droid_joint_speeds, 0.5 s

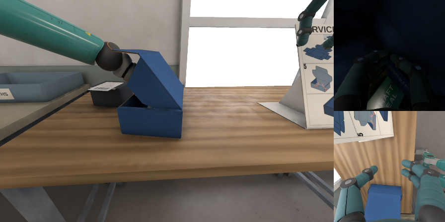R joints 105 88 -68 107 101 -92 -133, 489 -321 218, 8 -1 -100, -100 5 -8, 53, tips 0 -35 146, 12 34 147, -12 34 147. L joints 99 46 -94 77 -36 28 -121, 590 -34 34, 11 -77 -63, -73 -49 48, 4, tips 0 11 146, 12 -10 147, -12 -10 147. Torso joints 417. Base. Head -1 26. Camera 192 -2 199, 90 -1 -44, -2 -100 0

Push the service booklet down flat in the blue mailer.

[0.00, 0.00, 0.00, 0.00, 0.00, 0.00, 0.00, 0.58, 0.000, 0.000, 0.000, 0.000, 0.000, 0.000, 0.000, 0.000, 0.000, -0.04, -0.03, 0.02, -0.04, -0.01, 0.01, -0.03, 0.97, 0.000, 0.000, 0.000, 0.000, 0.000, 0.000, 0.000, -0.002, 0.001, 0.000, 0.001, 0.000, 0.000, 0.00, 0.00]
